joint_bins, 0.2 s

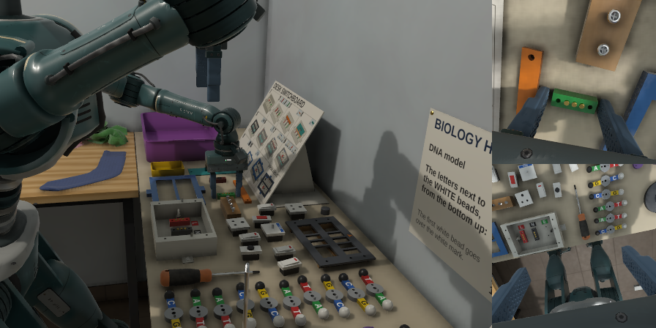R joints 120 25 -86 106 -59 98 -96, 349 -50 389, 0 0 -100, 0 -100 0, 110. L joints 51 52 -67 91 -113 81 -55, 466 305 16, 1 -1 -100, -100 1 -1, 59. Torso joints 405. Base. Camera 203 -884 562, 24 90 -35, 97 -25 4

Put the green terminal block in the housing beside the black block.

128 128 128 128 128 128 128 255 128 128 128 128 128 128 128 89 128 128 128 128
